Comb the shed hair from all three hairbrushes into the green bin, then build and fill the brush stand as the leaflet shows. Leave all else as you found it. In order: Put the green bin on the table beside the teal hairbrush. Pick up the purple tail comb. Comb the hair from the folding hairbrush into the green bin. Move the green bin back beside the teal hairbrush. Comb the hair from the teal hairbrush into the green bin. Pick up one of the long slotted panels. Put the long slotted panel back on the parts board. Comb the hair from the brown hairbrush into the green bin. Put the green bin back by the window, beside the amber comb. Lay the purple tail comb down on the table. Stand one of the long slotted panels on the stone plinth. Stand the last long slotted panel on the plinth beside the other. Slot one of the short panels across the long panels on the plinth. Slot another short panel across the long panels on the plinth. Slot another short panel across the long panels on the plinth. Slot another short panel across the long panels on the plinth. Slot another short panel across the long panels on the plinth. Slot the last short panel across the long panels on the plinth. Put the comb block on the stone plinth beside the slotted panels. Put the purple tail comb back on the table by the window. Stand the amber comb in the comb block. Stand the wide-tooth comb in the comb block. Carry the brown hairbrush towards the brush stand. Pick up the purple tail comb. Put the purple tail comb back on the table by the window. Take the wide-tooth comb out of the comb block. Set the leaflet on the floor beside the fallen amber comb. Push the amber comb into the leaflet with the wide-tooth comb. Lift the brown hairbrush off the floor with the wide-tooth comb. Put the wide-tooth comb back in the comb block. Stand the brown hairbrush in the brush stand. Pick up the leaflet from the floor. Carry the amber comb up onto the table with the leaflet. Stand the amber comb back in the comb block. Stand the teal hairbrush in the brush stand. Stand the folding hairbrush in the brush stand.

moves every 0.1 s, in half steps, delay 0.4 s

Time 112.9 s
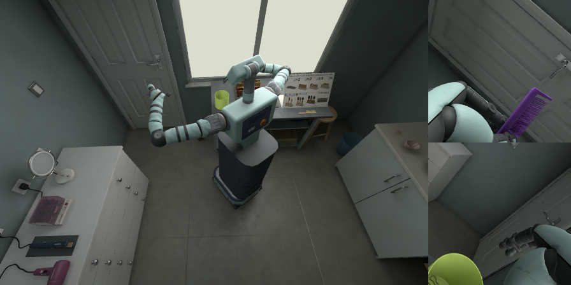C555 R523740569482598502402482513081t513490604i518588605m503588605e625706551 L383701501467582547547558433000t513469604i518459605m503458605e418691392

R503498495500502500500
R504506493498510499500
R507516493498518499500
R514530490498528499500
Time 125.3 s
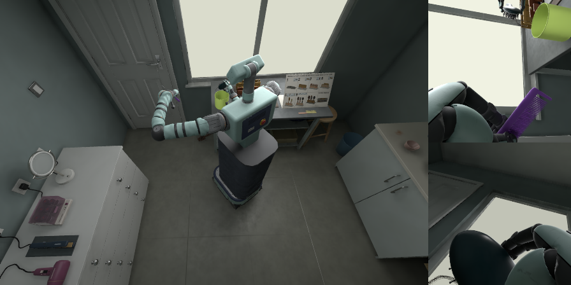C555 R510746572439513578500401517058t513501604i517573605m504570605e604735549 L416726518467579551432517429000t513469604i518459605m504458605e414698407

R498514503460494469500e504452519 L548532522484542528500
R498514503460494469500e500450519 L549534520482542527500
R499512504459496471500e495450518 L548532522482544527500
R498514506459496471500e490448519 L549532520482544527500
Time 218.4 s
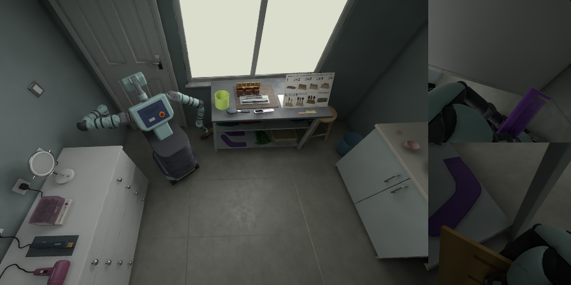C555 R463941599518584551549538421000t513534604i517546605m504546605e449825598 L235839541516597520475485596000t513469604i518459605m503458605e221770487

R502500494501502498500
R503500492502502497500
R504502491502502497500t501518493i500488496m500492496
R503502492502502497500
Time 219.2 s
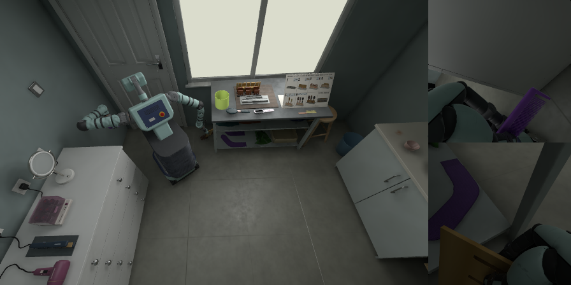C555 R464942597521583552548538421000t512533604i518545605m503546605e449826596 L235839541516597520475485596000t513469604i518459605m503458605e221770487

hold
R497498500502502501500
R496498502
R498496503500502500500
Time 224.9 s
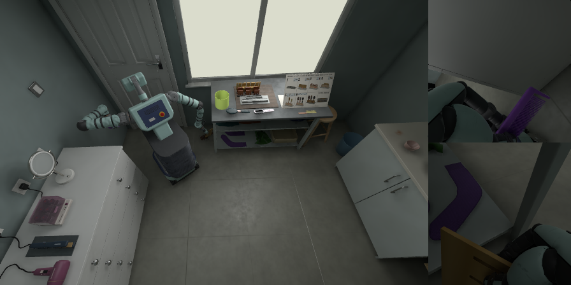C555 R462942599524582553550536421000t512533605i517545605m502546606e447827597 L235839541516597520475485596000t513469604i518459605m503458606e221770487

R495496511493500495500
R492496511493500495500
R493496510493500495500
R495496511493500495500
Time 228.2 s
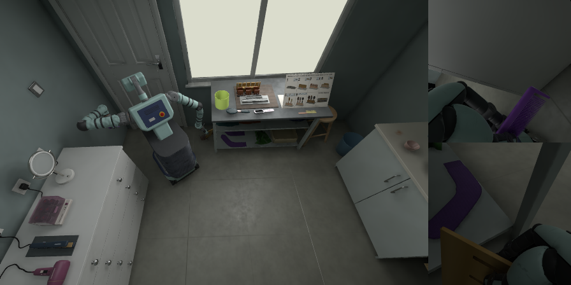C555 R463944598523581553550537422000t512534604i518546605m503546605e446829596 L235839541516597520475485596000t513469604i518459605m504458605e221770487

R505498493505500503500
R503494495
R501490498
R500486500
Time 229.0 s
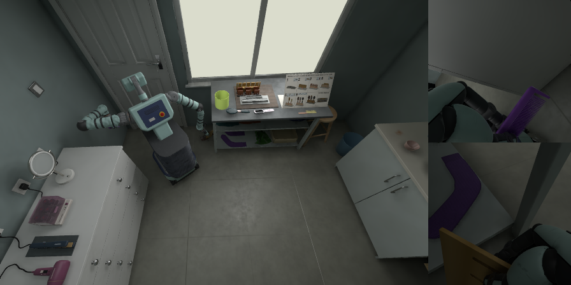C555 R464944595520578559548545425000t512534604i518546605m503546605e447829591 L235839541516597520475485596000t513469604i518459605m504458605e221770487

R500484500
hold
hold
R501498498
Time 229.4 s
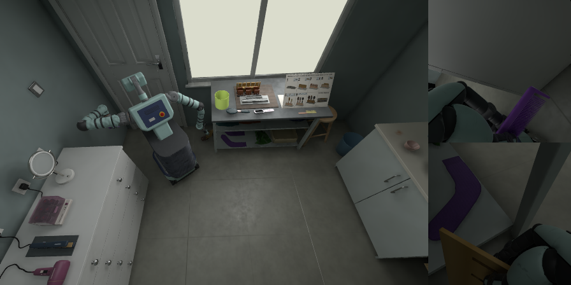C555 R464941595520578559548544424000t512533604i518546605m503546605e450826592 L235839541516597520475485596000t513469604i518459605m504458605e221770487

hold
hold
hold
hold
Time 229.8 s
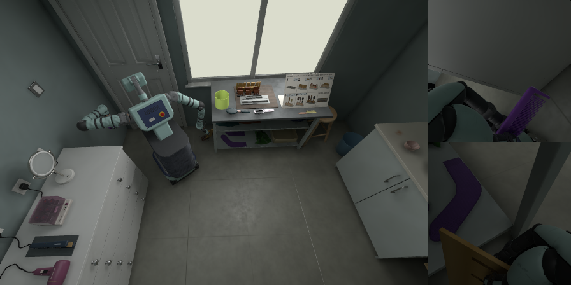C555 R464939595520578559548544425000t512533604i518546605m503546605e451824592 L235839541516597520475485596000t513469604i518459605m504458605e221770487

hold
hold
hold
hold
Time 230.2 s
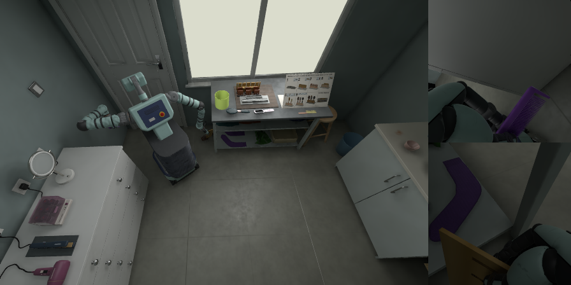C555 R464940595520578559548544425000t512533604i518546605m503546605e451824592 L235839541516597520475485596000t513469604i518459605m504458605e221770487

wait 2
R499498502498500499500
R498500506494502498500
R496504509491502496500
R496504512491502496500
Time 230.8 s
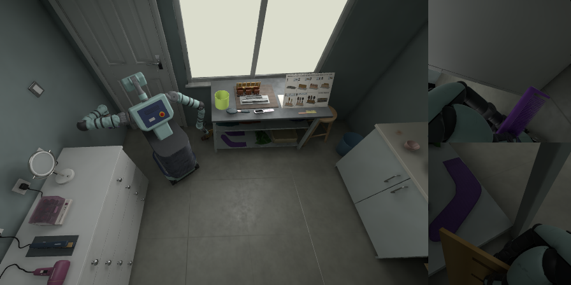C555 R464940595520578559548544425000t512533604i518546605m503546605e451824592 L235839541516597520475485596000t513469604i518459605m504458605e221770487

R499502512490502497500
R498500513488502496500
R498498516487502498500
R503496517488502499500
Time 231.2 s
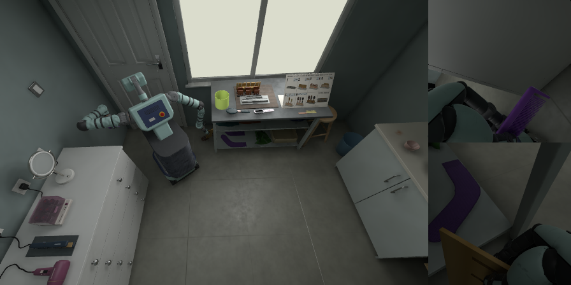C555 R464940596522580555548540422000t512533604i518546605m503546605e449825595 L235839541516597520475485596000t513469604i518459605m504458605e221770487

R505494518490500500500
R503494520489500502500
R502494518487502501500
R502494518488502499500
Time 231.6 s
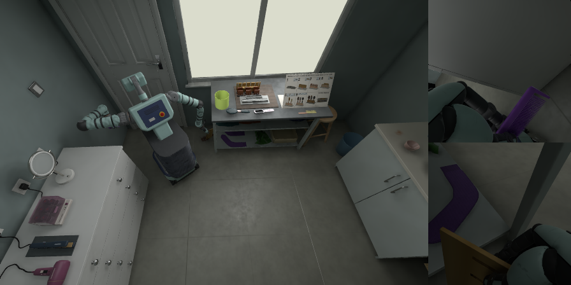C555 R463941599524585548548532418000t512534604i518546605m503546605e447826600 L235839541516597520475485596000t513469604i518459605m504458605e221770487

R503494517488500499500
R503494517489500502500
R500494514490500503500
R496494509489500505500
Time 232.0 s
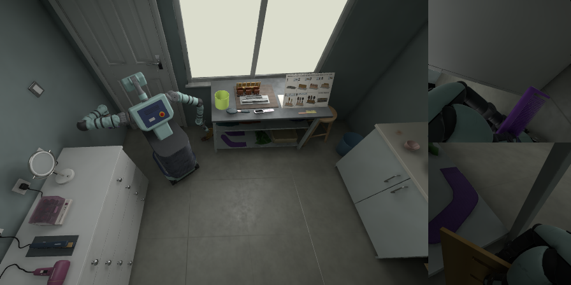C555 R464941603524589540547525416000t512534604i518546605m503546605e446825605 L235839541516597520475485596000t513469604i518459605m504458605e221770487

R493494503488500506500
R493494500490500507500
R491494499493500507500
R489492495495498507500
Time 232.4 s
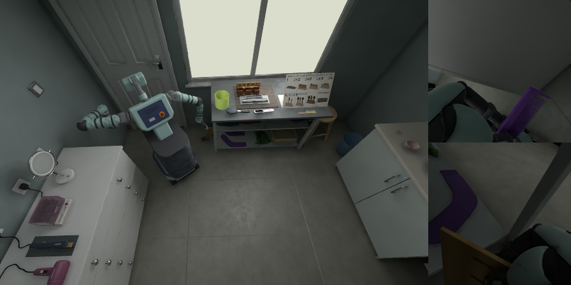C555 R464940606523592532547518414000t512534604i518546605m503546605e444824609 L235839541516597520475485596000t513469604i518459605m504458605e221770487

R486492492495498507500
R487492491497500505500
R490494493498500503500
R492494494499500504500
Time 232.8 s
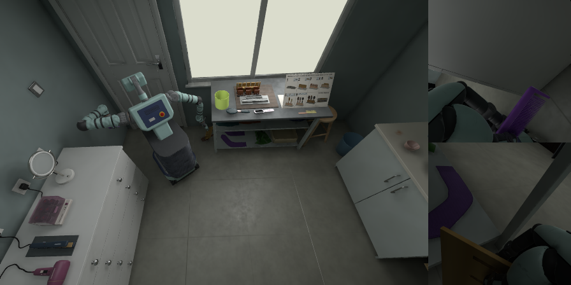C555 R462939606519595525546514412000t512534604i518546605m503546605e444823611 L235839541516597520475485596000t513469604i518459605m504458605e221770487

hold
hold
hold
R497498498
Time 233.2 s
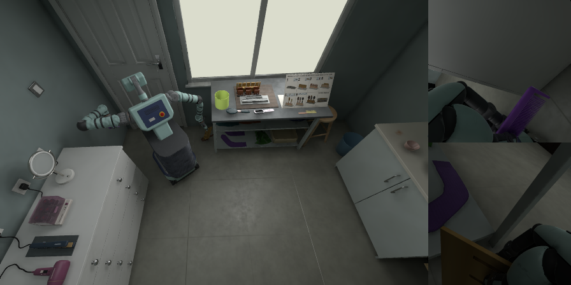C555 R460938605515596523547513413000t512534604i518546605m503546605e445822612 L235839541516597520475485596000t513469604i518459605m504458605e221770487

R495498497
R493498495500498500500
R496498495
R498500496
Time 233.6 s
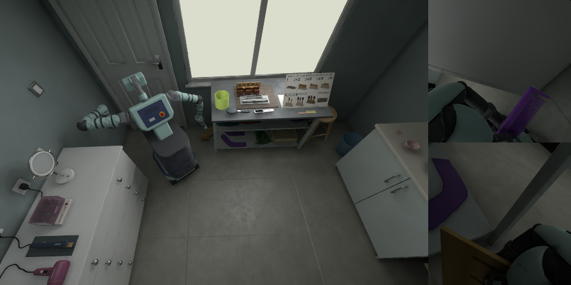C555 R459938604514596523546514412000t512534604i518546605m503546605e445821612 L235839541516597520475485596000t513469604i518459605m504458605e221770487

R500500497
R505500493503500502500
R506500487508500503500t502520491i499489495 Lt503488496i499505498
R509500484509500504500
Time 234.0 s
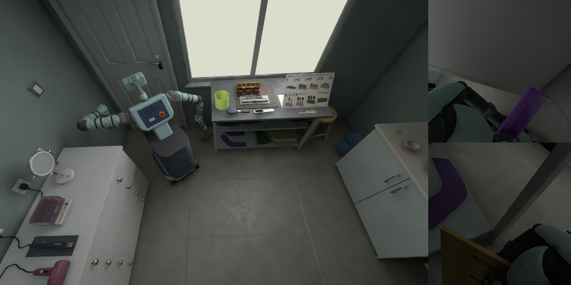C555 R458938604513597522547514413000t512534604i518546605m503546605e445821612 L235839541516597520475485596000t513469604i518459605m504458605e221770487

R509500484509500504500
R510500483509498504500
R508500481508498506500
R508500481508500506500
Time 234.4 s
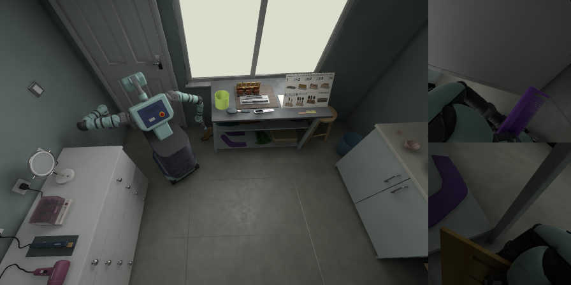C555 R459939602512596526547517413000t512534604i519546605m503546605e446821610 L235839541516597520475485596000t514469604i518459605m504458605e221770487

R509500484511500505500
R509502484511500505500
R510502483509500504500
R508500481509498504500
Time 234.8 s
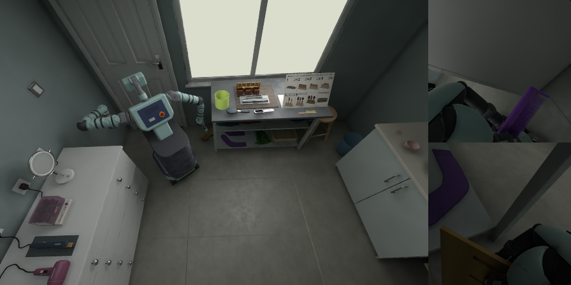C555 R460940598508594532547525415000t513534604i519546605m503546605e448821607 L235839541516597520475485596000t514469604i518459605m504458605e221770487

R507500483511498505500
R508500481513500506500
R510500483511500505500
R506496487509500504500
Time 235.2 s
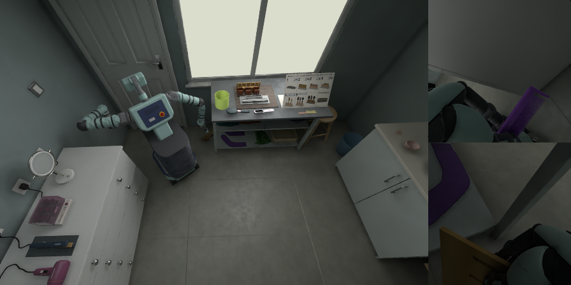C555 R462941595505592539546532417000t512534604i519545605m503546605e450821601 L235839541516597520475485596000t514469604i518459605m504458605e221770487

R505492493508498503500
R503490495506498502500
R500488497506498502500
R496486499505500503500
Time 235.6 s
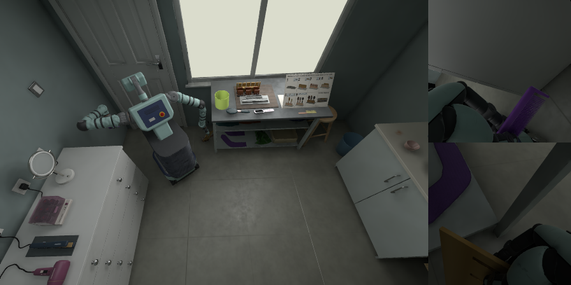C555 R464941592501589545545540420000t512533604i519545605m503546605e453821594 L235839541516597520475485596000t514469604i518459605m504458605e221770487

R492484497503500502500 Lt501487495m500504498
R490484497
R491484496503500502500
R490484497
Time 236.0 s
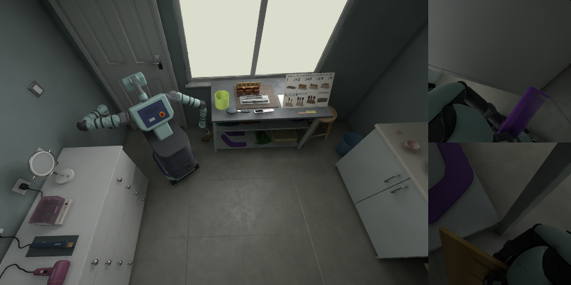C555 R464939591499587549545544422000t512533604i519545605m503546605e455819590 L235839541516597520475485596000t514469604i518459605m504458605e221770487

R490484497
R491486496503500500500
R492490497
R496492499502500501500
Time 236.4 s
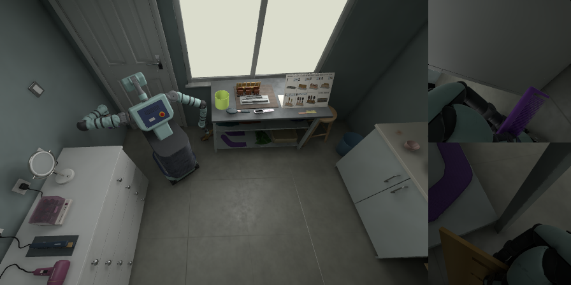C555 R462936591498586551544546423000t512533604i519545605m503546605e456816588 L235839541516597520475485596000t513469604i518459605m504458605e221770487

hold
hold
hold
hold
